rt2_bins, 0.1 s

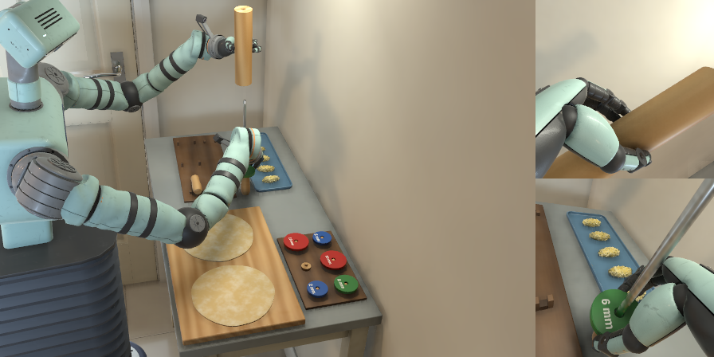R 559 73 83, -20 30 -93, 83 56 0, 51, tips 13 5 105, 18 68 105, 4 69 105. L 563 119 430, -16 -95 26, -99 16 0, 39, tips 11 -13 104, 17 -64 105, 3 -64 106. Base. Camera 139 -1233 979, 29 78 -56, 94 -33 3

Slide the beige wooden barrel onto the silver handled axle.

0 128 128 128 128 128 128 142 128 128 128 128 128 128 128 128 128 126 120 128 128 128 128 180 128 128 128 128 128 128 128 128 128 128 128 128
